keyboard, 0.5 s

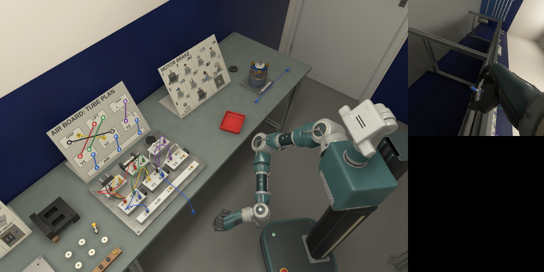R 58 1369 590, -73 42 54, -59 1 -81, 16, tips 17 25 106, 17 69 107, 6 43 75, -10 40 66, -22 39 59. Base. Camera 2100, 0 79 62, 100 0 0

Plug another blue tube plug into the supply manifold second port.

> a89 f2 w20 k5 e9 l8
